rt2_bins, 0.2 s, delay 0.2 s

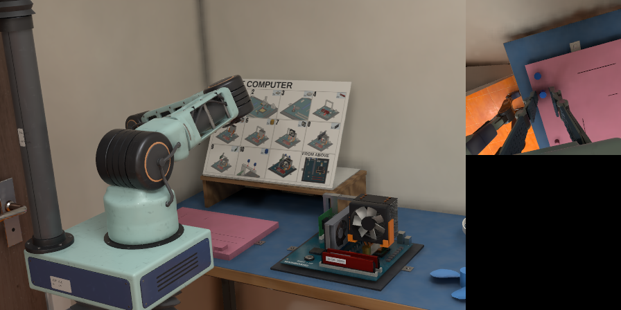R 466 363 27, 0 0 -100, 100 0 0, 30. Base. Camera -940 -894 726, 79 55 -27, 55 -83 -8

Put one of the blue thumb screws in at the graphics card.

0 128 128 128 129 128 128 238 128 128 128
